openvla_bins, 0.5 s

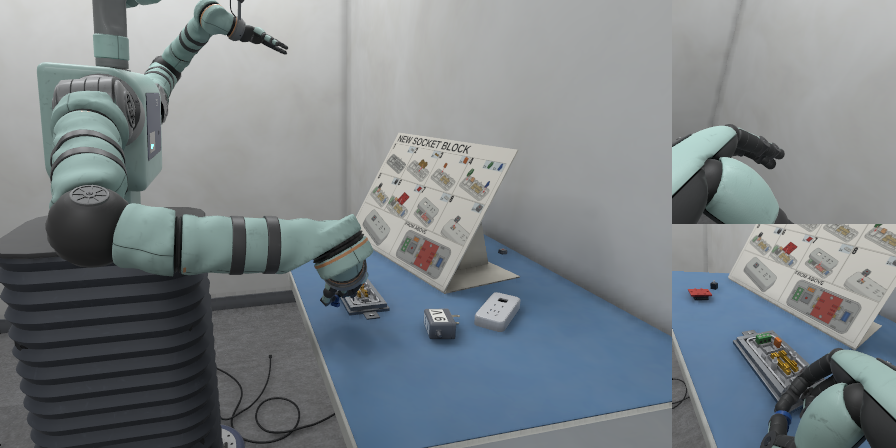R -3 128 768, -37 72 58, 70 -19 69, 0, tips 15 31 90, 17 45 92, 6 37 53. L -160 -512 1331, 90 44 -2, -12 21 -97, 81, tips 13 10 103, 18 -89 104, 3 -89 105. Base. Camera 373, -1 -96 -28

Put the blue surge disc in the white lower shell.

133 126 132 130 167 138 0 128 128 128 128 128 128 128 128 128 128 128 128 128 128 128 255 128 128 128 128 128 128 128 128 128 128 128 128
